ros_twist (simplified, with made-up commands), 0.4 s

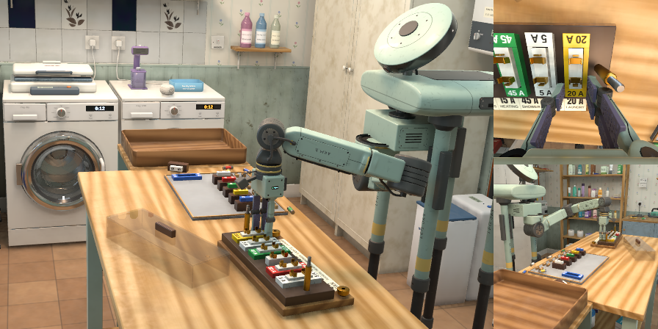R 655 239 69, 0 0 -100, 12 -99 0, 35. Base. Camera 1213 1740 708, -30 -91 -28, -95 30 6

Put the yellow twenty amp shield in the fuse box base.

twist: {linear: {x: 0.000, y: 0.000, z: -0.001}, angular: {x: 0.00, y: 0.00, z: 0.00}}
gripper: {position: 0.050}
cmd_vel: {linear: {x: 0.000, y: 0.000}, angular: {z: 0.000}}
